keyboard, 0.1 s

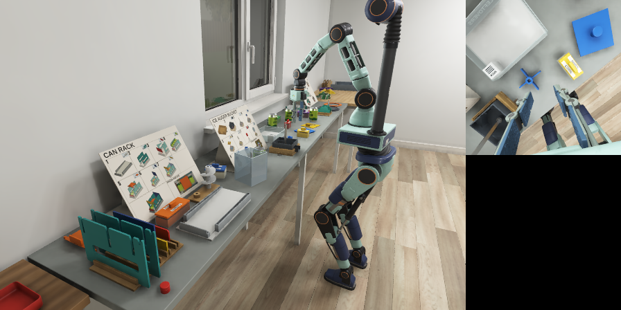R 411 467 1890, 0 100 0, 82 0 57, 50. Base. Camera 620, -1 35 94, 100 2 0

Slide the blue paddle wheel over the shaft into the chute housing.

> a10 f14 s2
